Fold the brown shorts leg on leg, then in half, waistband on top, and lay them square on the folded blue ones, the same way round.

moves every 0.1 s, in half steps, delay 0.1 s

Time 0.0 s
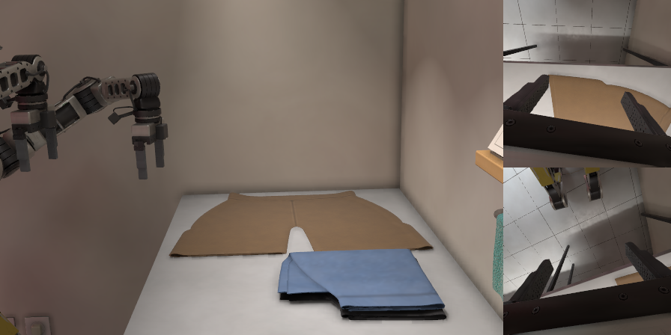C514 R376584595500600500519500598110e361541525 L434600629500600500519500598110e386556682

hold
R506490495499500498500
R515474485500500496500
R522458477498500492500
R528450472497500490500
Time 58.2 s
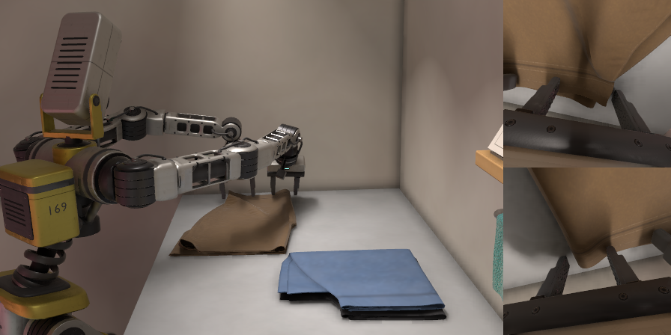C514 R519641712495591542400495498058e490593624 L484641709505599514400505501080e409579695

R498506501 L500506500
R499508503 L500508500
R499508503 L502508499
R498508501 L501508497
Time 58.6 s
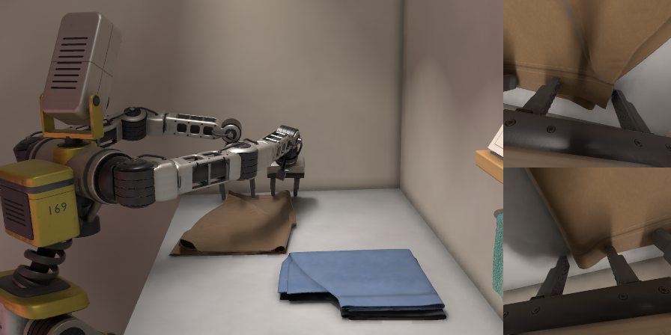C514 R519642713495591542400495498058e490593625 L484643709505599514400505501080e410579695

R500506500 L501508497
hold
R500506500 L500504500
L500504500
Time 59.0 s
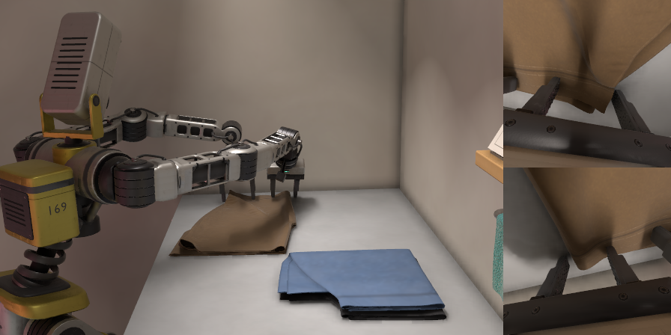C514 R519643713495591542400495498057e490594625 L484644709506599514400506501080e410580695

R501506502
L500506500
R500508500
L500506500
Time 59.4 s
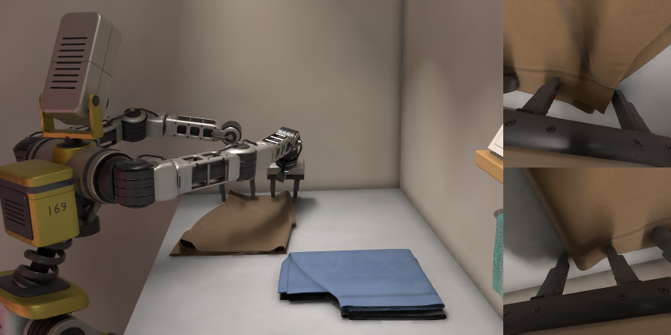C514 R519643713494590542400495498057e490594625 L484644709506599514400506501079e410580695

hold
R501508502
hold
hold
R500508500500500500460 L500506500499500503460
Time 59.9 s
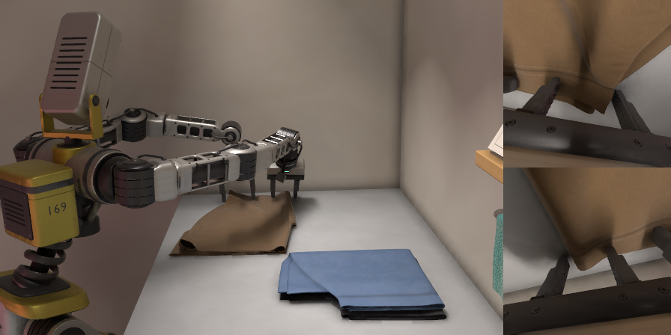C514 R519643713494590542400495498057e489594625 L484644709506599514400506501079e410580695

R498508501500500500460 L502506499499500503460
R500508500499502498460 L506506499501500502460
R504510498498502496490 L506506499
R502512499499500498495 L506506499
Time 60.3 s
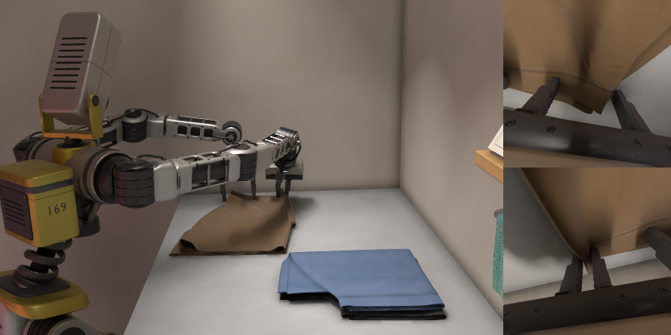C514 R518642713494590543400494498006e490594624 L485644708506599514400506500078e411581694

R500510500499500498495 L507506501499500503460
L505508502499500503490
L504508500499500503490
L504508500499500503490
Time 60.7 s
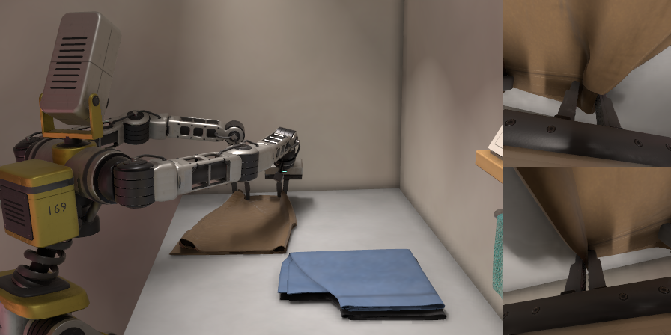C514 R517643713495590543400495497006e491594624 L487644708506599514400506500031e412582692

L503510501499500503490
L498510501499500503492
L498510501499502503492
L498510501499502503494
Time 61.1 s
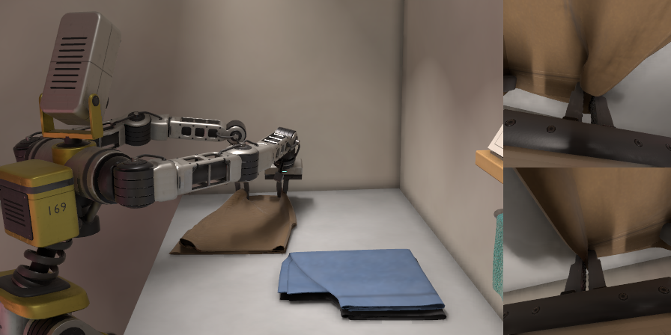C514 R517643713495590543400495497006e491594624 L488643708507599514400507500011e413582691

L498510501499500503494
L496510502499500503495
L496510500499500503495
L496510502499500503495
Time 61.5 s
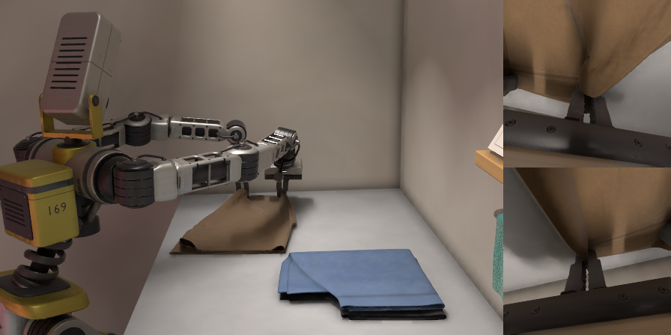C514 R517643713494590543400495497006e491594624 L488643708507599514400507501009e413582691

hold
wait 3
L496510500
R505502497500502500500 L496502497
R505494493503502501500 L497496495
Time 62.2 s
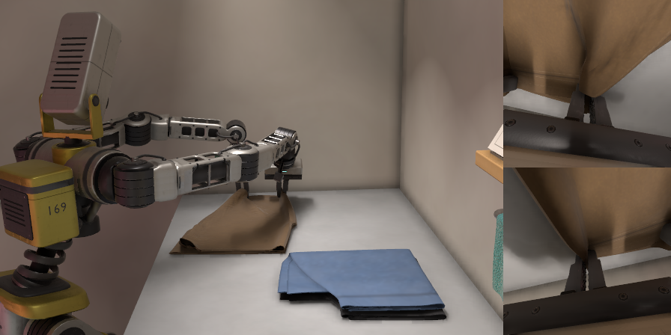C514 R517643713494590543400495497006e491594623 L488643708507599514400507501009e413582691

R505486488504500500500 L497488490
R506478486504500500500 L495480487
R505472484504500500500 L495476487501500502500
R505468479506500499500 L497472486
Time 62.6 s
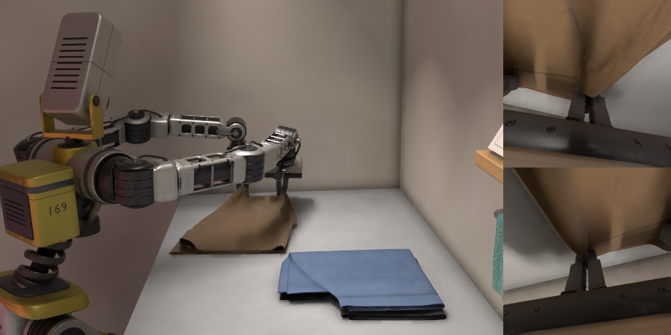C514 R517639711493589545400494497005e496593618 L488640706506599514400506501008e413579691

R506466477506502499500 L497468481
R507464474506502499500 L497466477
R505460470506500499500 L498464474
R506456468509500500500 L498462470
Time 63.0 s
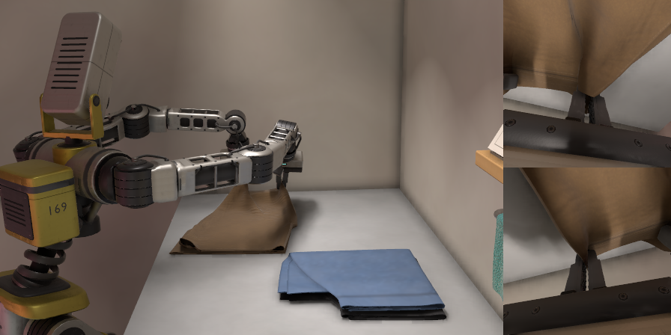C514 R517632706493587549400494497005e501591609 L488633702506599514400506501007e412575690

R506450463509500500500 L498458465499500503500
R506448459509502500500e522482443 L498456461496500502500
R506446454511502499500e522478439 L497454456
R504446451511500499500 L497454452
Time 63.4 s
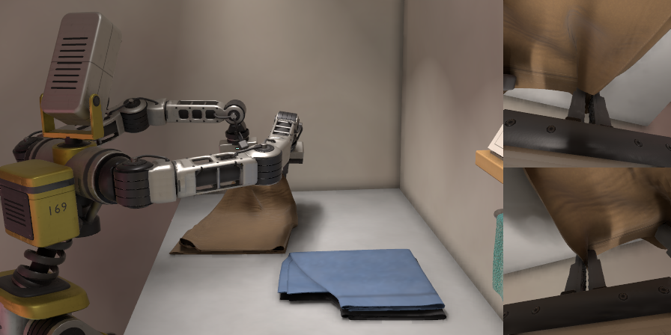C514 R517622698493584554400494497005e506588597 L488624694506599513400506501007e412570687

R505448448511500499500 L498456449496500502500
R504454446508500498500 L498460449
R504460446508500498500 L497466452496500502500
R504464446509502500500 L498470449
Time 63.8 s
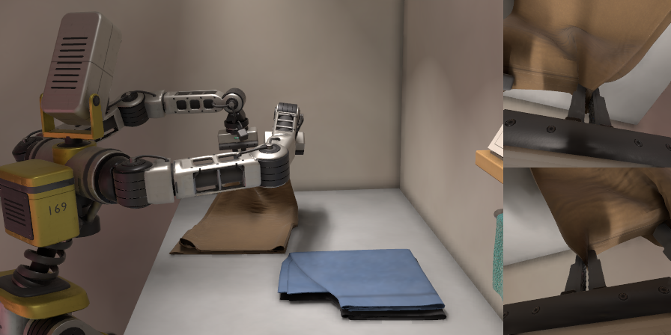C514 R517612687493580560400494496005e509587583 L488615684506599511400506500007e413565683

R505470448509502500500 L499474451496500502500
R503472449508500498500 L497476452
R503476449506500499500 L497478452496500500500
R503478449507500501500 L498480454
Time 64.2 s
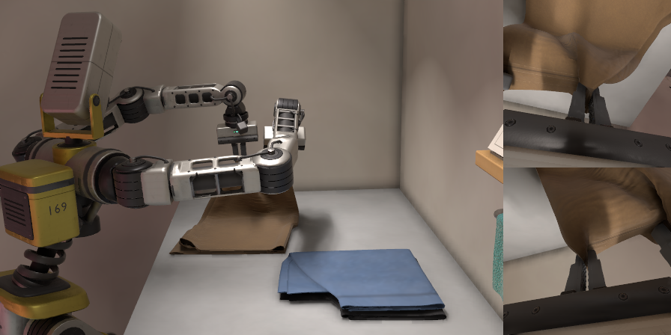C514 R517606676493576564400495496005e510587571 L488610674506599509400506500007e414562679

R504480451507500501500 L497482456
R503484453506500499500 L498486458496500502500
R502486456506500499500 L498488461
R503488458 L498490462
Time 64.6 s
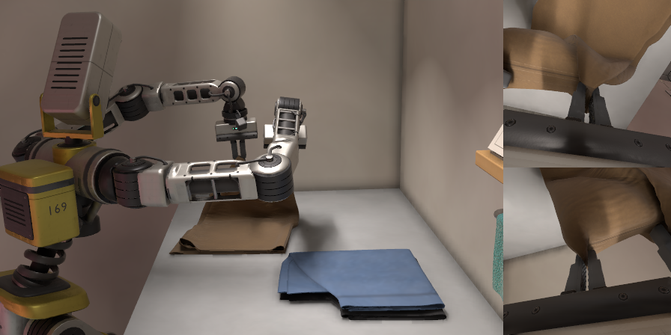C514 R517603666493573568400495495005e509588560 L488607664506600507400506500007e415561675

R503490462504502500500 L499492467498500501500
R502492470 L498494474
R501496481504500498500 L496496484
R503498492502500499500
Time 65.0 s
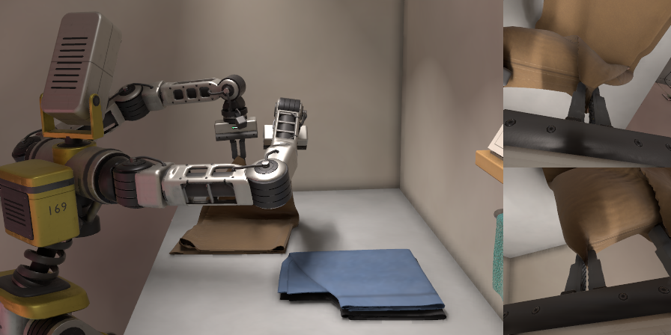C514 R517601659493571570400495496005e507588554 L488605658506600506400506500007e416560673

hold
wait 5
L498498501
R503498501 B500500499
R504498503 B500500497
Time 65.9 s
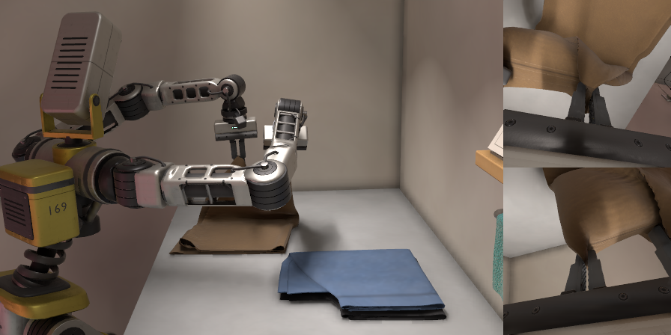C514 R517601658493571570400495495005e507589554 L488605658506600506400506500007e416560673

R504498503 L497498504 B499500496
R502498504 L497498506 B499500495
R499498507499498498500 L495498507498498501500 B499500493
R501500511 L496500509 B500500492
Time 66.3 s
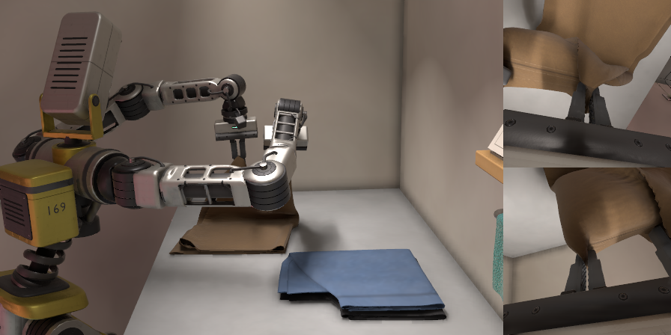C514 R517601657494571570400495496005e506588553 L489605657506600506400506501007e416560673

R500500513502498499500 L494500510500498500500 B499500491
R498498514502498499500 L493500513500496500500 B499500489
R498496517500498500500 L492498515501496502500 B499500487
R497498520500496500500e504494516 L493500517501496502500 B499500487
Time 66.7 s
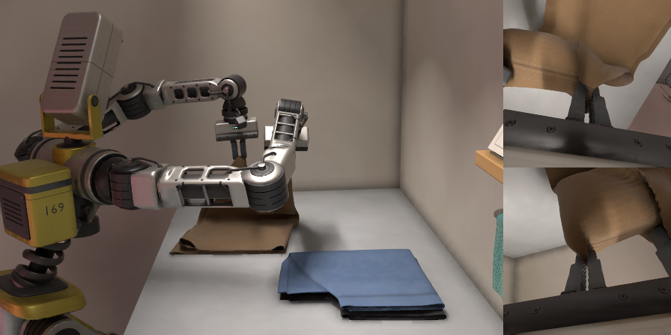C514 R518601656494571570400495497005e505588552 L489605656506600506400506502007e418559674

R496500522502496499500e504494516 L491500518500496500500 B499500486
R495498525501496497500e506496524 L489498522500494500500 B498500484
R494496528499496498500e506498524 L490498523499494503500 B498500483
R495498530500494500500e507494530 L490500523499494503500 B498500482
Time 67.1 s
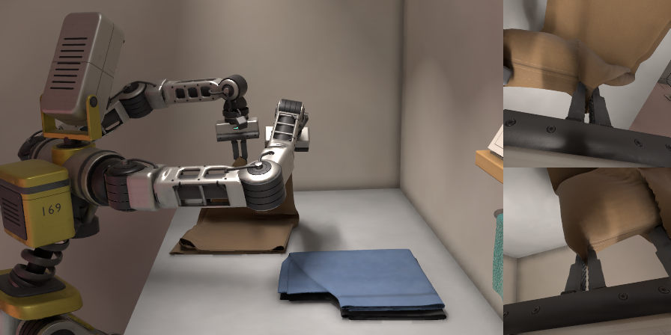C514 R518601654495571570400495498005e504588550 L490605655506600505400506503007e419559675

R494498532502494499500 L489500526500494500500 B498500481
R493498535502494499500 L488500529500494500500 B498500481
R492496536501494497500 L487498532500492500500 B498500480
R491498539499494498500 L487500532501492502500 B498500479
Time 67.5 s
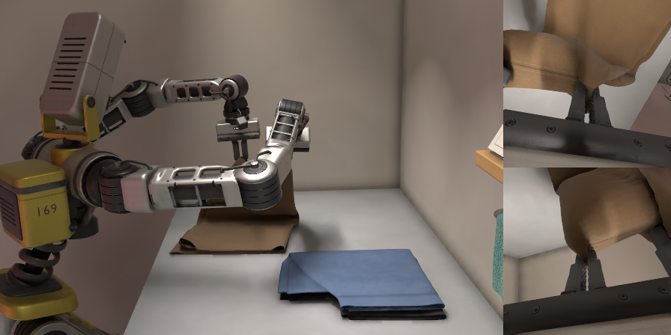C514 R519601653495571570400495499005e502587550 L490605654506600505400506504007e420558678

R491498539500494500500 L485498532501492502500e484490522 B498500478
R492498540502492499500 L486498534500492500500e482488523 B498500477
R491500543502492499500 L486500534500492500500 B498500476
R489500544500492500500 L484500535501492502500 B498500476
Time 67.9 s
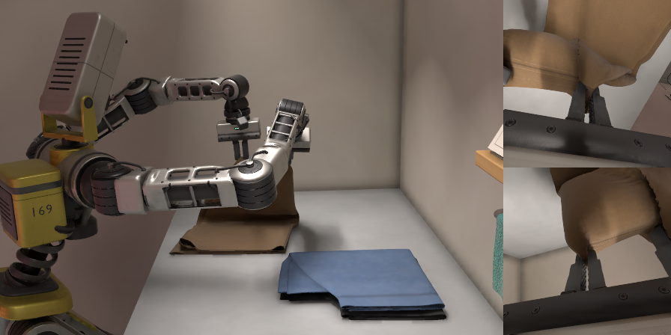C514 R519601652496571570400495500005e499587549 L491605653506600505400506505007e422557680

R489498544499492498500 L484498538501490502500 B498500476
R488496547501492497500 L484500538498490501500 B498500476
R488498547502492499500 L484500538498490501500 B498500476
R488498547500492500500 L484500538500490500500 B497500476
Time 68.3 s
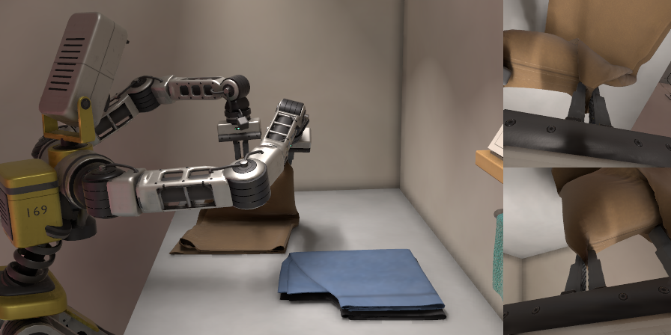C514 R519601652496571571400495500005e496587550 L491605653506600505400506505007e423556683

R491498548499490498500 L484498538501490502500 B497500475
R488498547501490497500e503490544 L484498538501490502500 B498500475
R488500547502492499500 L485500540500492500500 B498500475
R489498548502492499500 L485500540500492500500 B498500476
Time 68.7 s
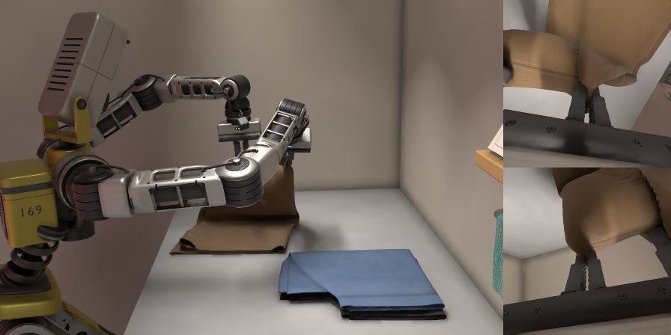C514 R520601651496571570400495500005e492585551 L491605652506600505400506506007e425555685

R489498548500492500500 L484498538500490500500 B498500476
R488498547499492498500 L484500538501490502500 B498501476
R488498547501492497500 L484500538501490502500 B497500477
R488498547502492499500 L484498538500490500500 B497500478
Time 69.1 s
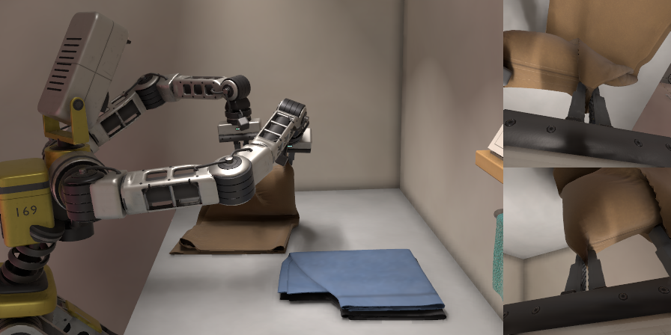C514 R520601651497571570400495500005e488585553 L491605652506600506400506505007e427555688

R491498543500492500500 L485498537500492500500 B498500478
R491498543500492500500 L485500537499492503500 B498500478
R490498541499492498500 L484500535499492503500 B498500479
R489500540501492497500 L485500532500492500500 B498500480
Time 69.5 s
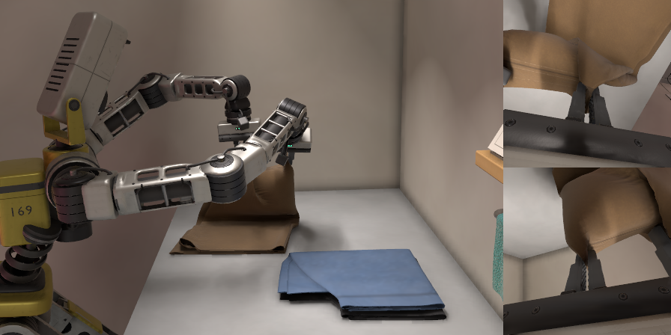C514 R520601651496571570400495500005e484584555 L491605652506600505400506506007e428555690

R490498541502492499500e494488537 L485500532500492500500 B499500481
R492500540500494500500e493488539 L485500532501492502500 B499500482
R493498538499494498500 L486500530501492502500 B498500483
R491498534501494497500 L488500529500492500500 B498500484
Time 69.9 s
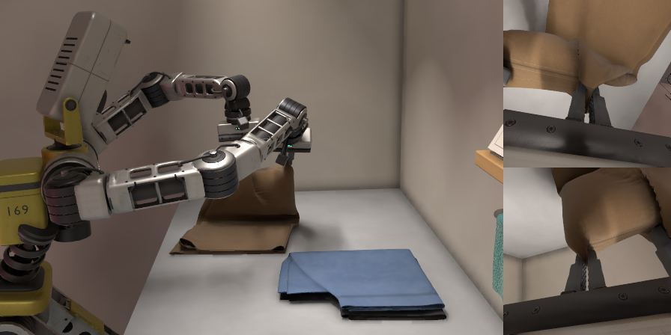C514 R520601652496571570400495500005e479583559 L491605653506600506400506505007e429554692

R492496531502494499500 L487498527500494500500 B499500485
R495498530500494500500 L488498524501494502500 B499500487
R495500530500494500500 L490500523499494503500e486496512 B499500488
R493498526 L490500521498494501500 B499500489
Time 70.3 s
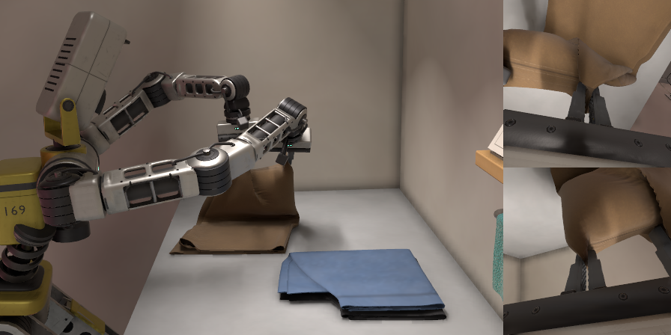C514 R519601653495571570400494499005e476582562 L491605654506600506400506504007e430554694

R494498523501496497500 L490500519500496500500 B499500490
R495498521 L490498516500496500500 B499500492
R497498520500498500500 L492498515501496502500 B499500493
R498498517500498500500 L494500514501496502500 B499500494
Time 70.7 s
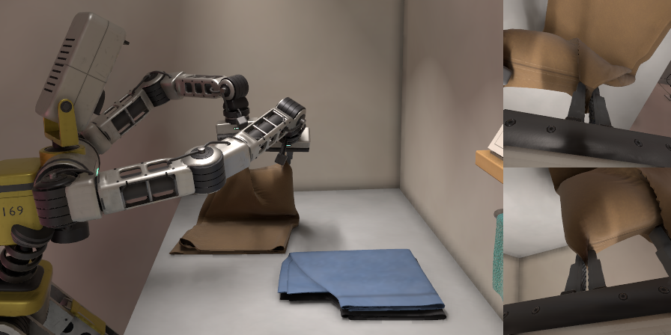C514 R519601654495571570400495499005e473582565 L490605654506600505400506503007e430554695

R498498513 L495500512 B500500496
R498498510499498498500 L493500508500498500500 B500500498
R500498509500498500500 L495500507
R501498506 L496500505
